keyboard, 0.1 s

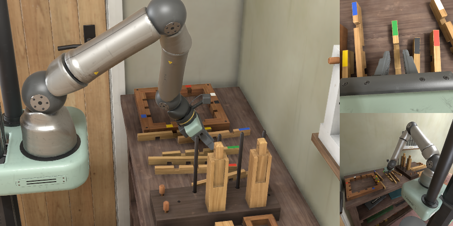R 138 993 1504, 61 79 10, 16 0 -99, 26. Base. Camera 1041, 0 51 86, 100 -1 0

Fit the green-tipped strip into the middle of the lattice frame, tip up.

> f8
